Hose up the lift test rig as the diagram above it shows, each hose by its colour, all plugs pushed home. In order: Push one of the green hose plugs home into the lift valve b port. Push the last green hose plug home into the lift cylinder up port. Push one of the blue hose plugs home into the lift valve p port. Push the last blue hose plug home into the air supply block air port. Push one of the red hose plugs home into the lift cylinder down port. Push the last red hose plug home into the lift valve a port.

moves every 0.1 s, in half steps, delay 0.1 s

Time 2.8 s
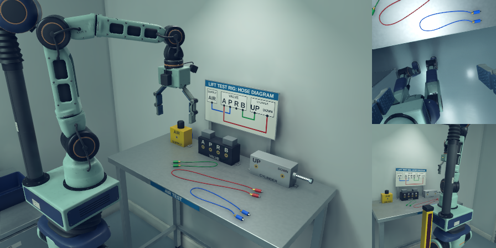C520 R488591510500600500577500436138e403514488

hold
B501497498
B502491494
B503483489
B505475485
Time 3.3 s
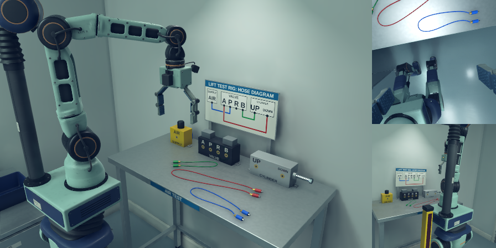C520 R491590508500600500576500435138e405514488

B506471483
B505472482
B504476484
B504482488
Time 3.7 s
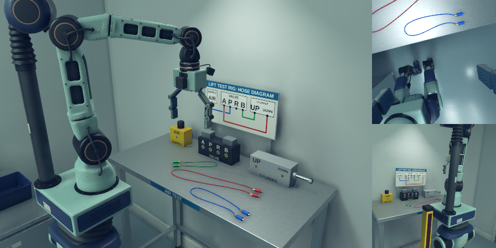C520 R502591497500600500573500431138e415514482

B502490494
hold
hold
hold
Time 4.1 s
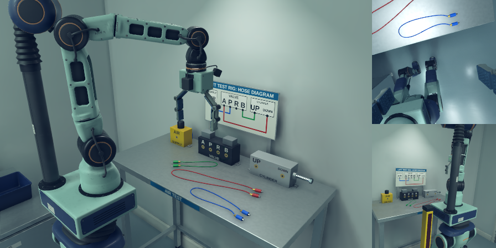C520 R506591494500600500572500430138e420514479

hold
hold
hold
R525520507501486499460
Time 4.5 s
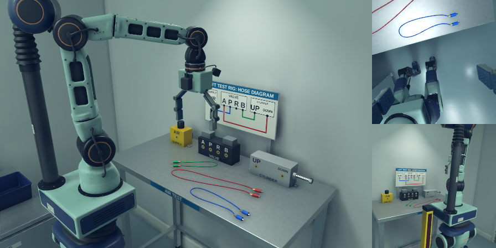C520 R505591494500600500572500430138e419514479

R549542515503470497460
R557564537506454497460
R544576563509442495460
R521578581509434495460
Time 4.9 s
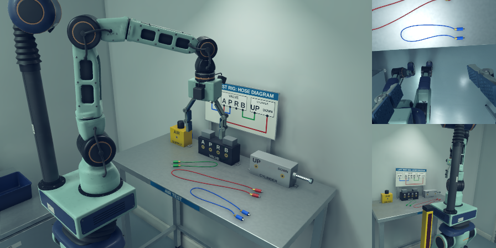C520 R516603502501600504590501456100e430514485

R499576593509432495460
R484572600510432496460
R472566602511432498460
R466562602513434499473
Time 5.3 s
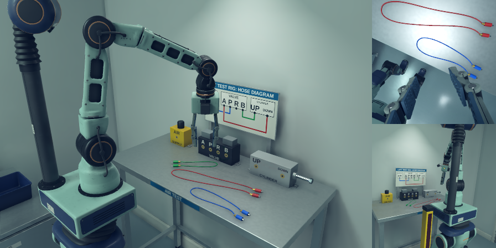C520 R514617520500599510600500500049e435515489

R462560600513434502500
R461560602511432503500
R461560602510432505500
R462560600510434505500
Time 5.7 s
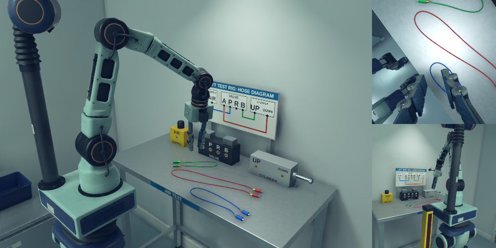C520 R505632544489598515585501553030e445518499

R461560599510434505500
R461562602510432507500
R462562598508434509500
R464564596505434509500
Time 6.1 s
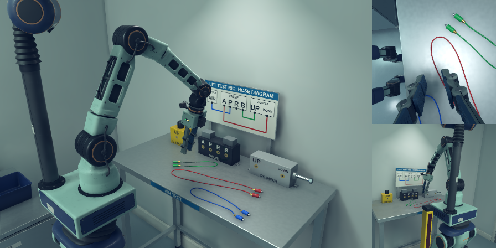C520 R497644563478597513553501585030e454523509

R464564596505434509500
R467566594504440507500
R468564587504448507500
R475552570503466506500
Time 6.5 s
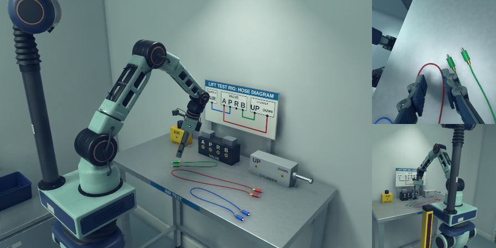C520 R490658583468595502509501600030e467537526

R483538549501484501500
R491520525
R497506508
hold
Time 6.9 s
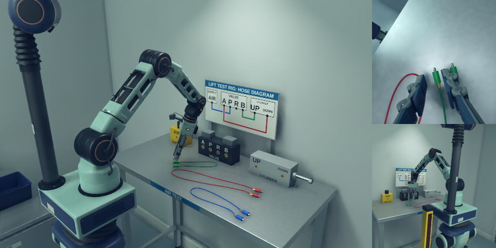C520 R486665592466594498496501600030e471546536

hold
R501518499
R503538500
R501548501e509524516
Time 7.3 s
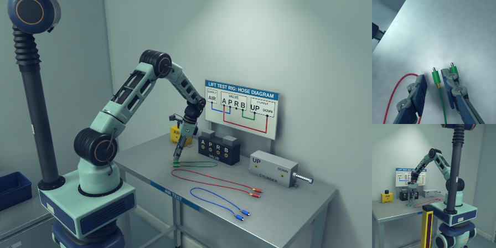C520 R486667592466594498497501600030e471547536

R500544500e506522516
R500532500e507516510
R501524499500500500470e507512507
R501514501
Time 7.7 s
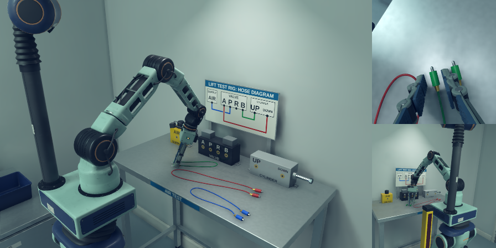C520 R486676592466594498497501600030e473552539

hold
R500504500
hold
hold
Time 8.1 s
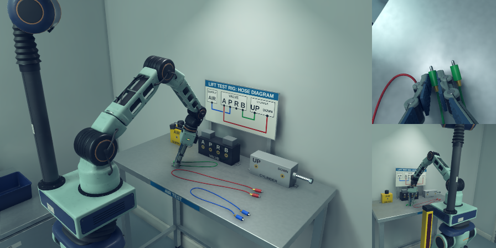C520 R486677592466594498497500600012e474553539

R504476499500514500500
R509450497500530500500
R513442496500548500500
R517452495500562500500
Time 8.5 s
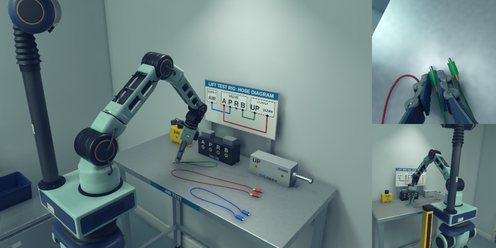C520 R488669592467594506518500598012e471546535

R524462494500568500500
R533468491500570500500
R540478487499570501500
R542486486499568501500e482476481
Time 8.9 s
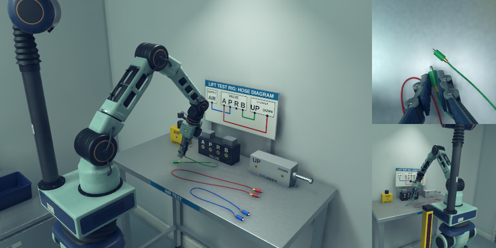C520 R495662590474594522565500576012e468538527

R543494485500568500500e481478485
R543498485500568500500e481482488
R547500486500570500500
R547502486499570499500
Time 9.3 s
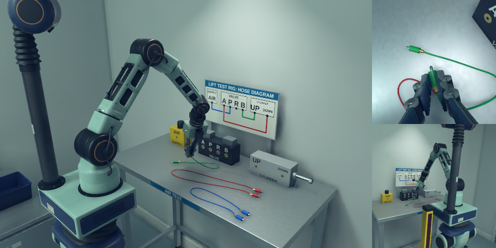C520 R503661587486594531592501540012e465535525

R547504486499570499500
R544506489499570499500
R547508492500570500500
R547508495500568500500
